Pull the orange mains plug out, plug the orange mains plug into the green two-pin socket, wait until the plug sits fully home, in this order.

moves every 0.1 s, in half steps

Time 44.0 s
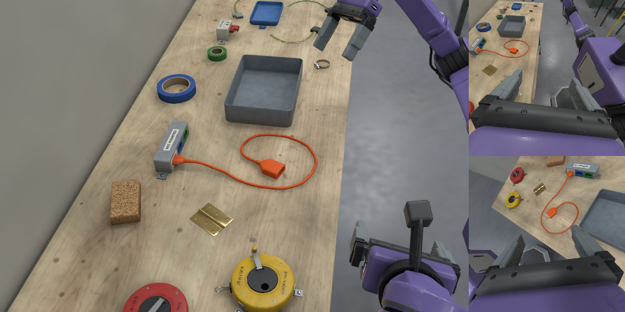C543 R545646484448571451454525585094e629670509 L548639352519551584595512471094e585659256

R500500500500500500497
R487504495502504499500
R465510491504508498494
R437518482506516499500
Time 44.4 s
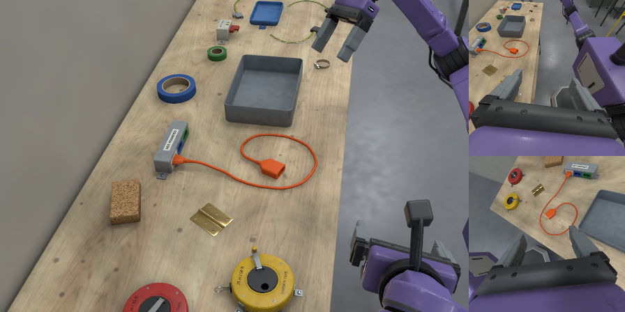C543 R542646483448571454456524586085e628670509 L548639352519551584595512471094e585659256

R415526476508522499493
R397534469510528498500
R386542465510532498494
R378546462513534499500
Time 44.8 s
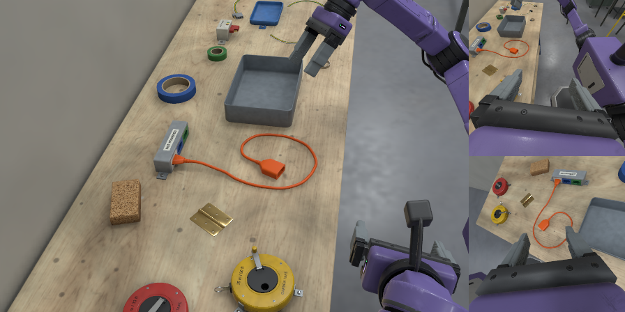C543 R525652479443575466470520593072e622665507 L548639352519551584595512471094e585659256

R376550461513534499493
R378554462513536499500
R380558461513536499493
R383562462513536501500
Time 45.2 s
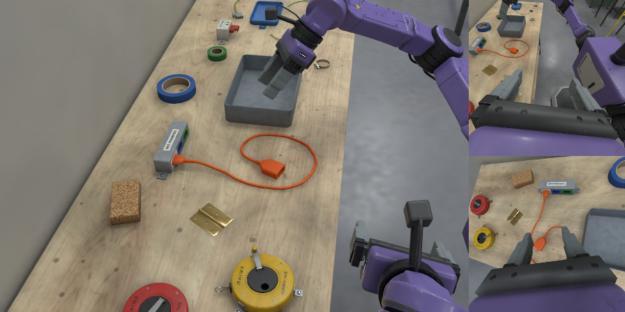C543 R505661472439578484490513599058e612658503 L548639352519551584595512471094e585659256

R383566462513534501494
R386570465513534501500
R389574466513534499494
R394578468513534499500
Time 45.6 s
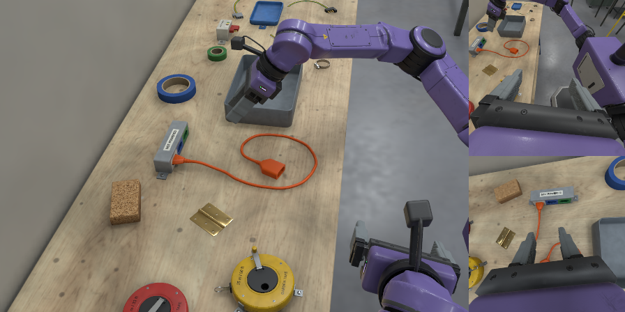C543 R486673467439579501509505599046e598653495 L548639352519551584595512471094e585659256

R397582471513534499500
R406582476511526500500
R416580483507516501500
R434570490
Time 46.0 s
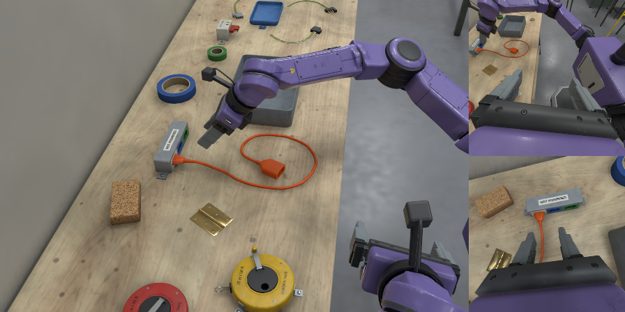C543 R471686463441579514523500597046e583654483 L548639352519551584595512471094e585659256

R450558496
R468540501
R481526502
R490514502
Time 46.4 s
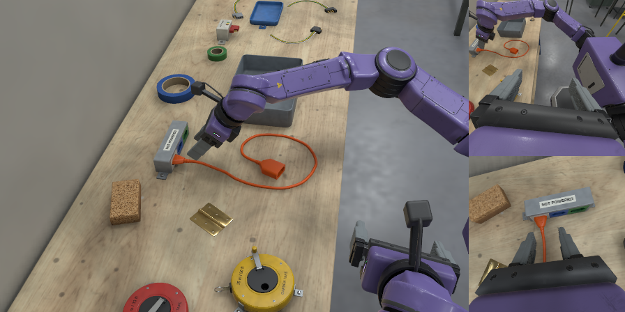C543 R466693463440579514523500597046e578657480 L548639352519551584595512471094e585659256

hold
hold
hold
R499504498
R494516496
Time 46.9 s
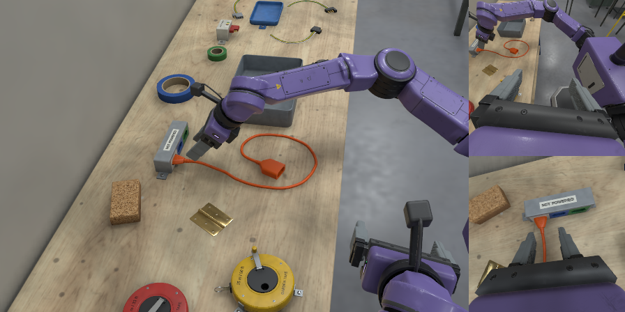C543 R465694463440579514523500597046e578658480 L548639352519551584595512471094e585659256

R488530492
R478544490
R469548490
R461544496
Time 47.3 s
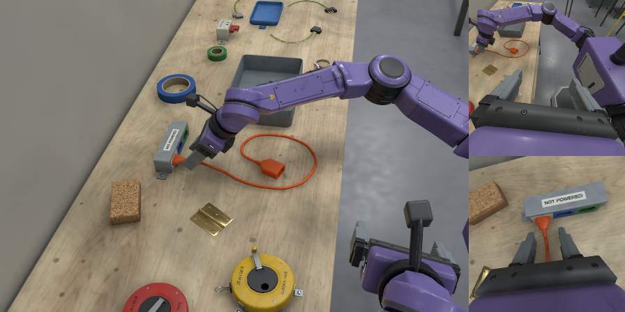C543 R462700462440579514523500597046e575661478 L548639352519551584595512471094e585659256

R458532499
R462518504
R469508505
R480500504
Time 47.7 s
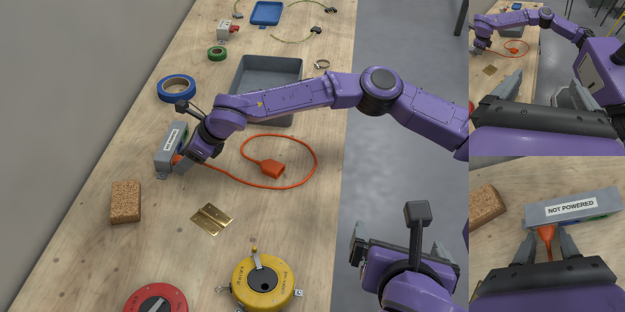C543 R456704462440579514523500597046e570664472 L548639352519551584595512471094e585659256

R488500503
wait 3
R496498502
R496496502
hold
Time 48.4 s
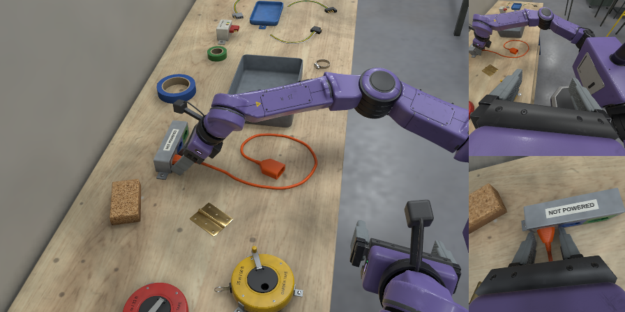C543 R455704462441579514523500597046e569665471 L548639352519551584595512471094e585659256

R496496502499502503460
R496496502499502503460
R496496502499502503465
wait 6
R500498500
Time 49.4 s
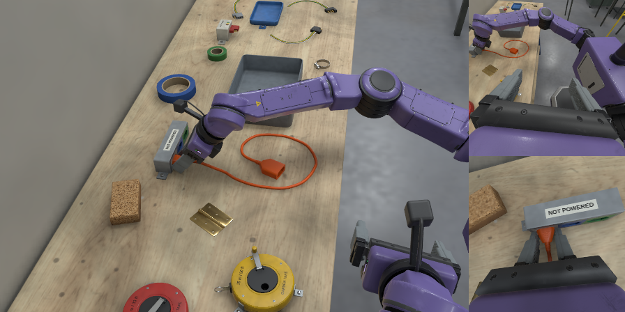C543 R455704462441579514523500597033e569665471 L548639352519551584595512471094e585659256

R506498499
R514498496
R524498494500500500500
R535496491
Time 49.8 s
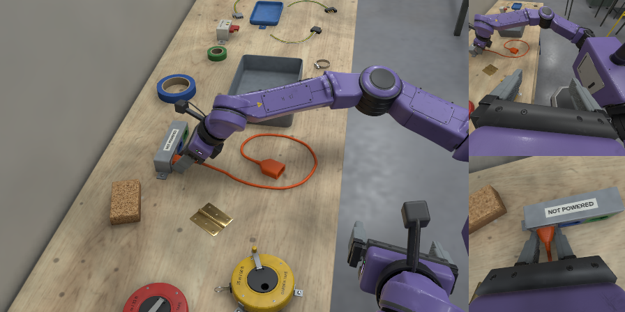C543 R455704462440578514524500597033e571664473 L547639352519551584595512471094e585659256

R545494489
R554494485
R555494486
R549494487
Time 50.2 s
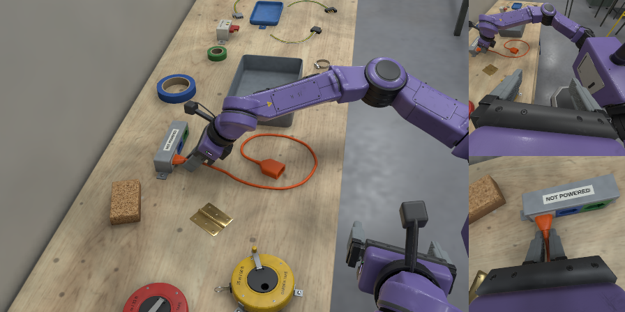C543 R462704461440579514523500597010e575662479 L547639352519551584595512471094e585659256

R527496492
hold
hold
hold
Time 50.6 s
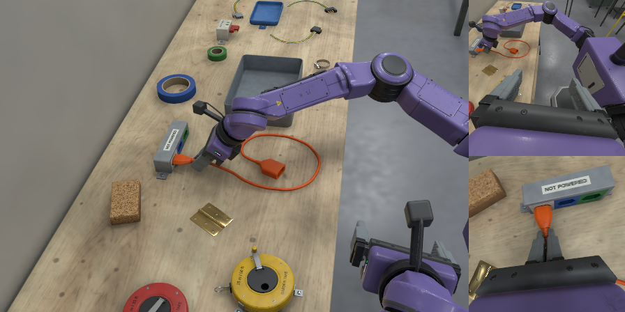C543 R465704460440579514523500597009e577661481 L548639352519551584595512471094e585659256

hold
R495498502
R488498503
R482500504
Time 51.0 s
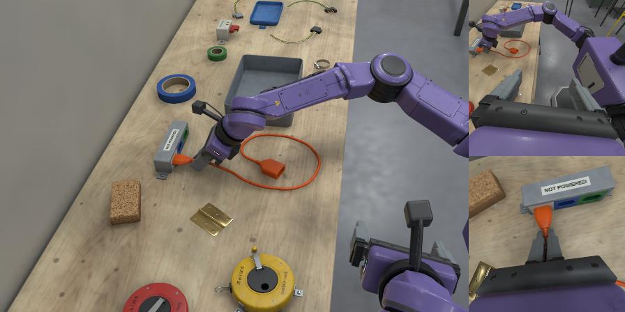C543 R465704460440579514523500597009e577661480 L548639352519551584595512471094e585659256

R480498504
hold
R488496503501500502537
hold
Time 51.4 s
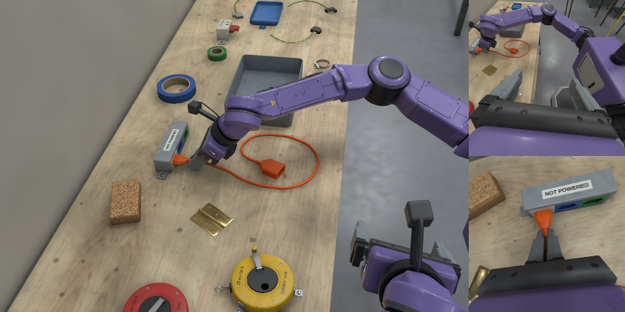C543 R463704460441579514523500597014e575662478 L548639352519551584595512471094e585659256

hold
hold
R500500500
R492500501
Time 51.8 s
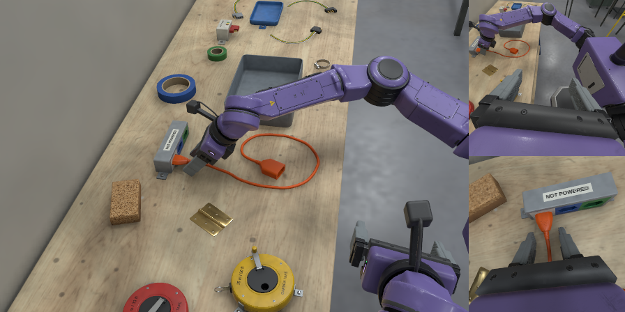C543 R462704460440579514523500597046e575662478 L548639352519551584595512471094e585659256

R485500505
R476500506
R474500505
R476500504
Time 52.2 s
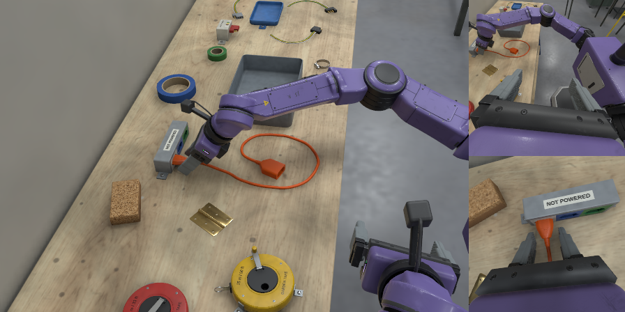C543 R459704461440579514523500597046e573663476 L548639352519551584595512471094e585659256

R480500504
R486500504
R492500501
R496500502
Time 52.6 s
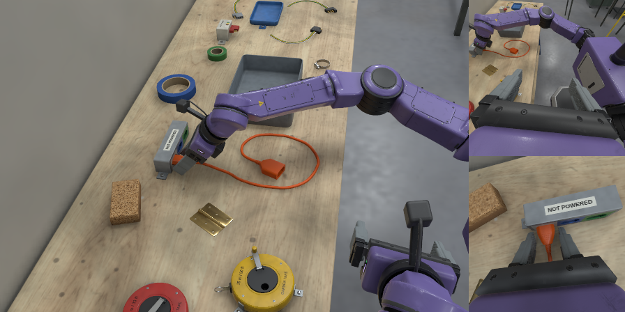C543 R456704462440579514523500597046e571664473 L548639352519551584595512471094e585659256

hold
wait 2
R504500498
hold
hold
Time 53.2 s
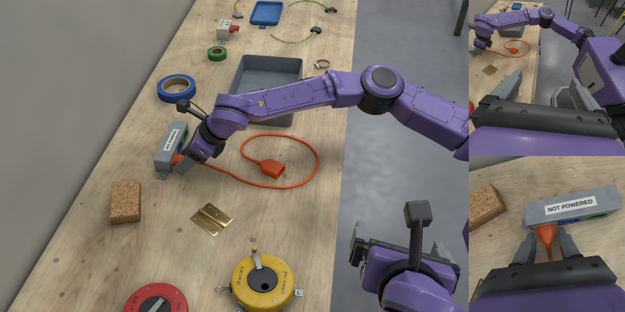C543 R456704462440579514523500597046e571664473 L548639352519551584595512471094e585659256

hold
R501500502
R501500502500500500460
R501500502500500500460
R500500500500500500465
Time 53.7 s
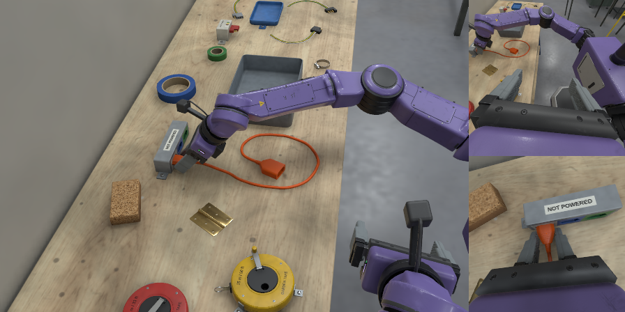C543 R456704462440579514523500597034e571664473 L548639352519551584595512471094e585659256

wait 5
R502500499
R506500499
R512500497
R520500496
R530500493
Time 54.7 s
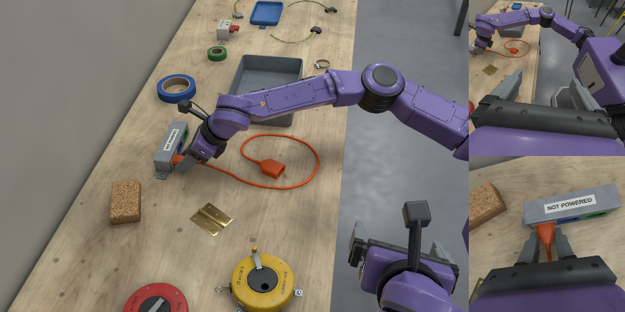C543 R457704462440578514523500597034e572663475 L547639352519551584595512471094e585659256

R536498493
R536498493
R534500492
R525500493
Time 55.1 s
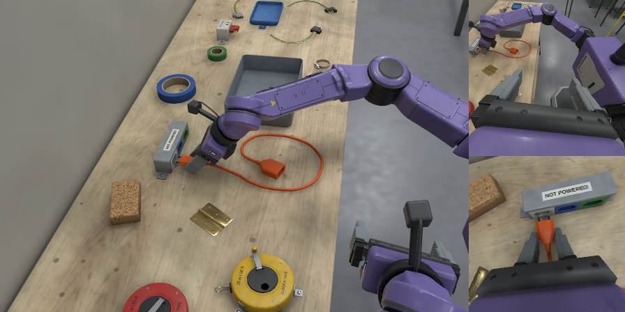C543 R463704460440579514523500597034e576661479 L548639352519551584595512471094e585659256

R516500497
hold
hold
hold
hold
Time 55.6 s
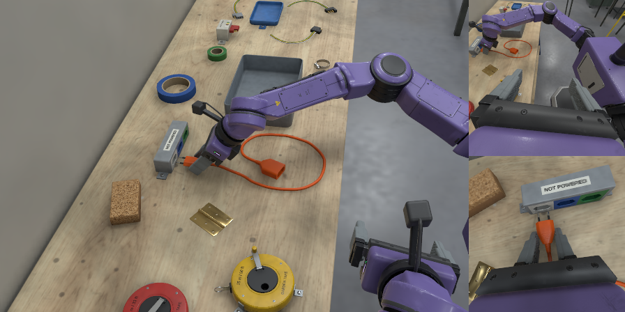C543 R465704460440579514523500597034e577661481 L548639352519551584595512471094e585659256

R509498525
R516498552
R521498578
R521500587
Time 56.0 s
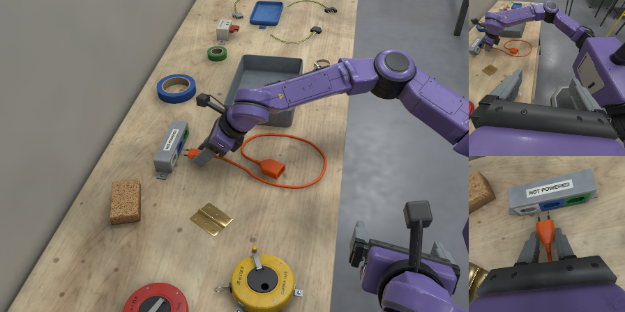C543 R468704468440579514523500597034e580661484 L548639352519551584595512471094e585659256

R520500590
R516500585
R507500565
R498500540
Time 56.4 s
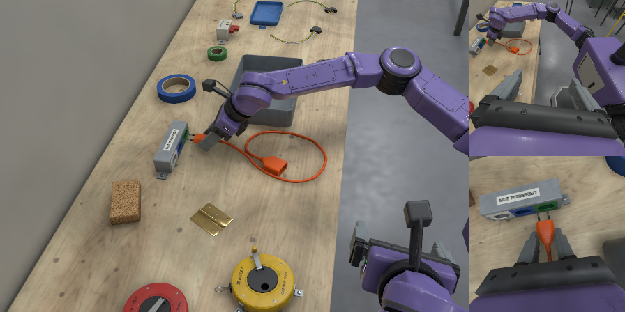C543 R470704481440579514523500597034e585663490 L548639352519551584595512471094e585659256

R488500518
R482500508
R484498503
R488498503
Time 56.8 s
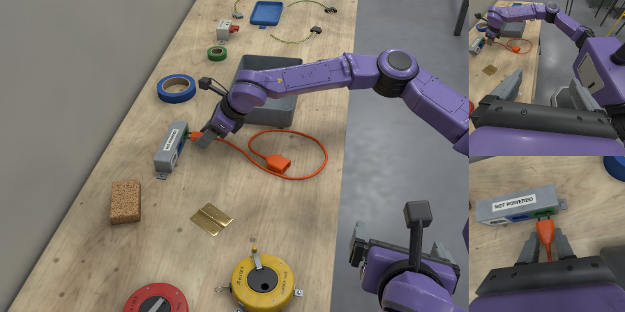C543 R467704483440579514523500597034e583664488 L548639352519551584595512471094e585659256

hold
hold
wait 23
R496502502
R490502502
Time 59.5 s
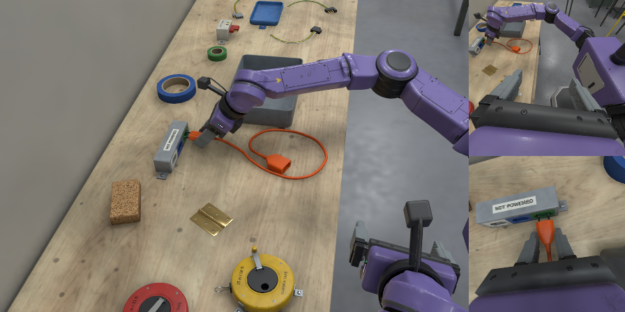C543 R467704483440579514523500597034e583664488 L548639352519551584595512471094e585659256

R484502503
R478500505
R477500503
R476498504
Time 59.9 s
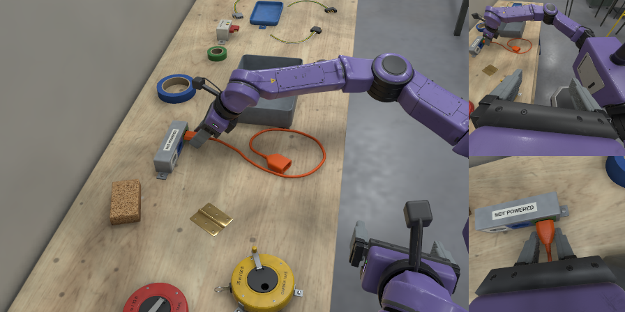C543 R463704484440579514523500597034e580664485 L548639352519551584595512471094e585659256

R477498503
R478500505
R478500505
R478500505
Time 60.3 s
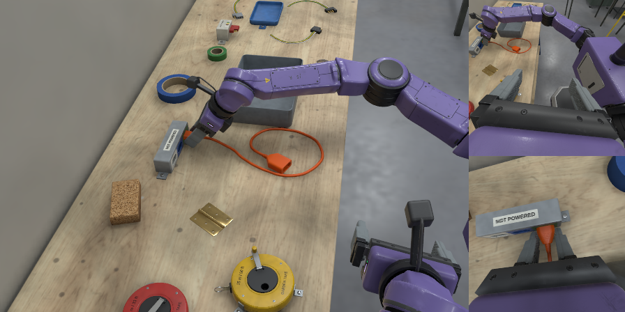C543 R461704484441579514523500597034e577665482 L548639352519551584595512471094e585659256

R481500506
R481502506
R481502506
R485502505
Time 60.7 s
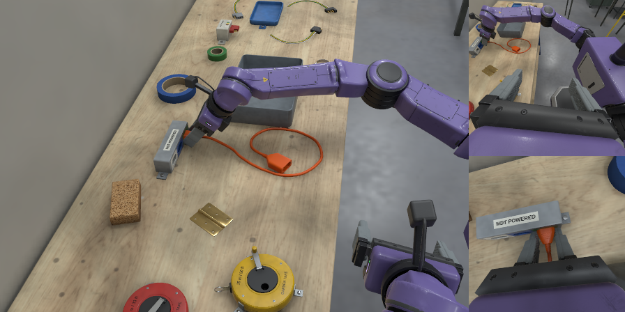C543 R460704485441580514523500597034e575666480 L548639352519551584595512471094e585659256

R496502502
R506502499
R508502499
hold
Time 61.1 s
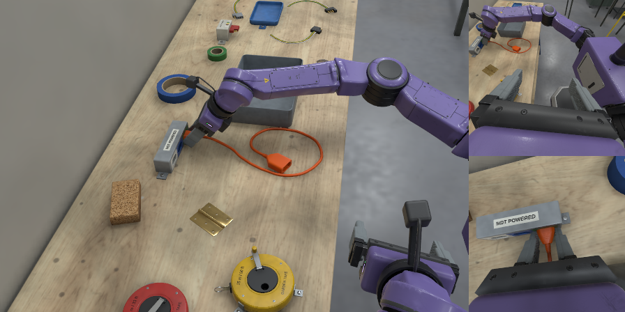C543 R460704485440579514523500597034e577665482 L547639352519551584595512471094e585659256

hold
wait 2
R505502498499500498515
R505502498499500498506
hold
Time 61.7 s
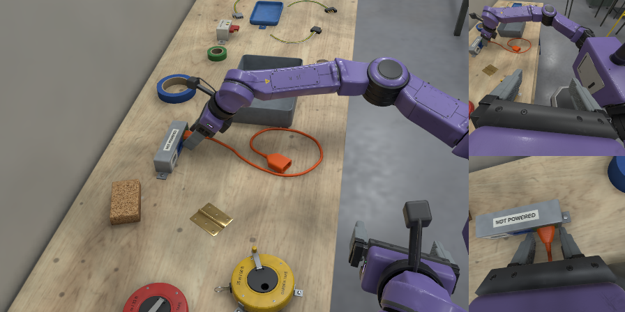C543 R460704484440579514523500597039e577665483 L548639352519551584595512471094e585659256

hold
R502500499
R504500498500498500500
hold
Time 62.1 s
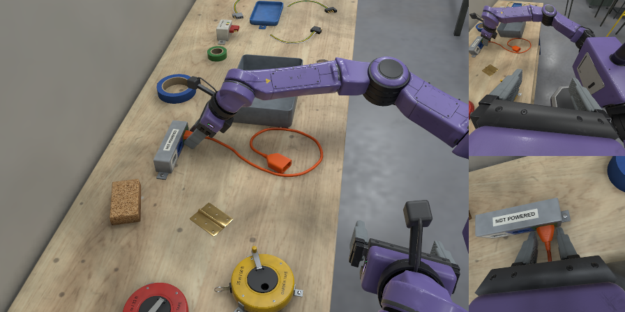C543 R461704484440579514523500597040e578665483 L548639352519551584595512471094e585659256

hold
hold
R499500498500500500460
hold
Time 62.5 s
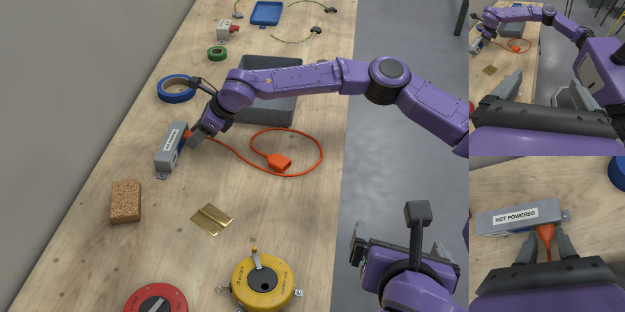C543 R461704484440579514522500597040e578665483 L548639352519551584595512471094e585659256

hold
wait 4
R497500499
R494500501
R488500503
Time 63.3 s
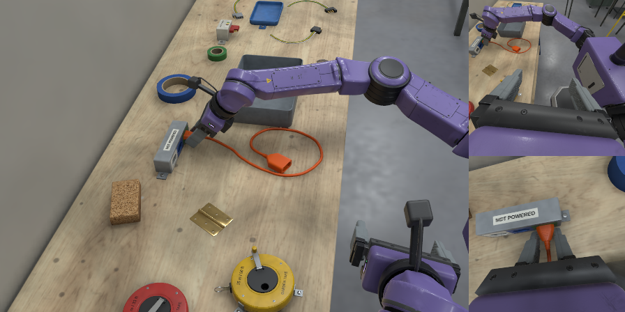C543 R461704484440579514523500597032e578665483 L548639352519551584595512471094e585659256

R484500503
R480502504
R478502505
R480502504
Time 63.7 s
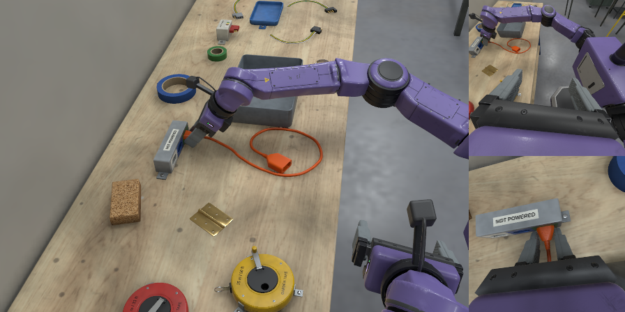C543 R461704484441580513523500597032e576666481 L548639352519551584595512471094e585659256

hold
R488502503
R494502501
R496502500
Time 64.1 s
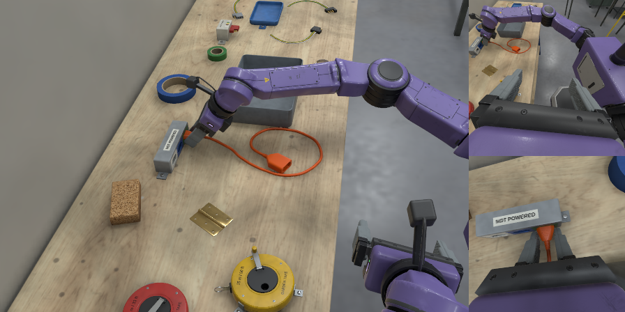C543 R461704484441580513523500597032e576665482 L548639352519551584595512471094e585659256

R496502500
R496502500
hold
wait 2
R497502499500500500515
